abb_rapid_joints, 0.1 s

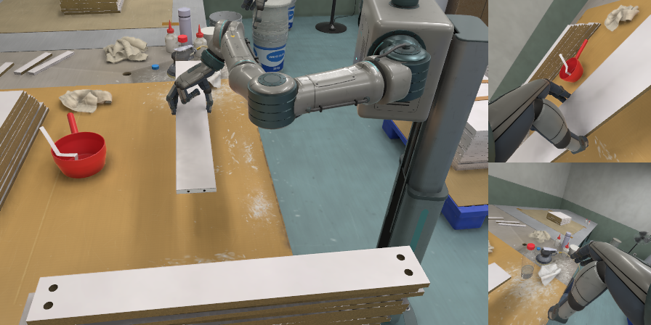R joints 170 69 29 142 25 119 -94, 448 -294 325, 39 -3 -92, 41 -89 20, 93, tips 15 -10 122, 21 103 119, 4 105 123, -12 106 119, -28 102 98. L joints 87 33 92 104 -92 -117 121, 564 70 181, -2 15 -99, -97 -25 -2, 78, tips 15 -1 123, 24 -95 122, 7 -94 123, -8 -29 64, -17 -31 56. Torso joints 830. Camera 287 1071 766, 10 -79 -60, -99 -13 1
T_ROB_R: MoveAbsJ [170.2,69.5,29.2,142.0,25.4,119.5,-93.7], vmax, fine, tool0;
T_ROB_R: g_MoveTo 93.1;
T_ROB_R: Set_thumb [15.1,-10.1,121.8];
T_ROB_R: Set_index [21.3,103.4,119.0];
T_ROB_R: Set_middle [4.0,105.1,122.9];
T_ROB_R: Set_ring [-12.4,105.6,119.4];
T_ROB_R: Set_little [-28.4,101.5,98.4];
T_ROB_L: MoveAbsJ [86.6,32.7,91.8,104.4,-92.2,-116.9,120.8], vmax, fine, tool0;
T_ROB_L: g_MoveTo 78.5;
T_ROB_L: Set_thumb [15.3,-0.7,123.2];
T_ROB_L: Set_index [24.2,-94.6,121.7];
T_ROB_L: Set_middle [7.1,-93.9,123.0];
T_ROB_L: Set_ring [-7.5,-28.9,64.4];
T_ROB_L: Set_little [-16.5,-30.8,56.3];
Set_torso [830.2];

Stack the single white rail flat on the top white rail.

T_ROB_R: MoveAbsJ [170.3,69.7,28.7,142.3,25.0,119.3,-93.5], vmax, fine, tool0;
T_ROB_R: Set_thumb [14.5,-9.4,122.2];
T_ROB_R: Set_ring [-12.6,105.3,119.5];
T_ROB_L: MoveAbsJ [86.6,32.7,91.7,104.6,-92.3,-116.9,120.9], vmax, fine, tool0;
T_ROB_L: g_MoveTo 63.6;
T_ROB_L: Set_thumb [17.3,-52.7,109.2];
T_ROB_L: Set_index [22.5,-69.6,122.9];
T_ROB_L: Set_middle [6.0,-64.1,118.0];
T_ROB_L: Set_ring [-8.5,-28.9,62.4];
T_ROB_L: Set_little [-16.8,-30.7,56.7];
Set_torso [840.3];
